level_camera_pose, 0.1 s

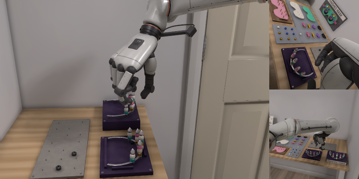R 7 312 714, -2 100 1, -66 0 -75, 26, tips 23 34 155, 24 99 156, 9 62 105, -14 57 94, -30 55 84. Base. Camera 440, 0 36 93, 100 -1 0
R502578429498600501434500425026t500500500i500500500m500500500r500500500l500500500 B500500500

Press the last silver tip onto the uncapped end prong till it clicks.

R504576431500600500440500420026i500499500r500500499
